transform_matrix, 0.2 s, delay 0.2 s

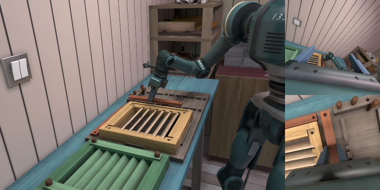R 452 -294 84, 28 -20 -94, -59 -81 0, 28. L 283 100 574, 60 -78 -18, -71 -62 35, 110. Base. Camera 713 720 529, -19 -90 -38, -97 22 -4
right matrix: 0.759 -0.589 0.277 0.452 -0.552 -0.808 -0.204 -0.294 0.344 0.002 -0.939 0.084; gripper: 0.028
left matrix: 0.386 -0.705 0.595 0.283 0.079 -0.617 -0.783 0.100 0.919 0.349 -0.182 0.574; gripper: 0.110
base: 0.000 0.000 0.000

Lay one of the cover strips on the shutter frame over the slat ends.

right matrix: 0.760 -0.589 0.275 0.494 -0.552 -0.808 -0.205 -0.218 0.343 0.004 -0.939 0.105; gripper: 0.022
left matrix: 0.386 -0.705 0.595 0.284 0.079 -0.617 -0.783 0.101 0.919 0.349 -0.182 0.574
